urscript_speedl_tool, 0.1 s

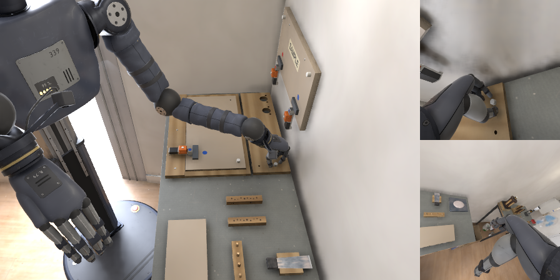R -220 481 272, 0 100 0, 77 0 -63, 96, tips 15 -12 123, 21 106 124, 4 106 125, -13 107 122, -28 104 102. L 229 893 741, 0 100 0, -93 0 -37, 13, tips 15 -27 125, 15 -66 125, 6 -44 74, -10 -40 66, -21 -39 60. Base. Camera 1783, -1 72 69, 100 1 0

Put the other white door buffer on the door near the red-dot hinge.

speedl(in_tool([0.000, 0.000, 0.000, 0.00, 0.00, 0.00]), a=5) # right
rq_move(0) # right
set_thumb([0.000, 0.000, 0.000]) # right
set_index([0.000, 0.000, 0.000]) # right
set_middle([0.000, 0.000, 0.000]) # right
set_ring([0.000, 0.000, 0.000]) # right
set_little([0.000, 0.000, 0.000]) # right
speedl(in_tool([0.000, 0.000, 0.000, 0.00, 0.00, 0.00]), a=5) # left
rq_move(238) # left
set_thumb([0.000, -0.030, -0.005]) # left
set_index([0.001, 0.018, 0.000]) # left
set_middle([0.000, 0.000, 0.000]) # left
set_ring([0.000, 0.000, 0.000]) # left
set_little([0.000, 0.000, 0.000]) # left
set_base([0.000, 0.000, 0.00])
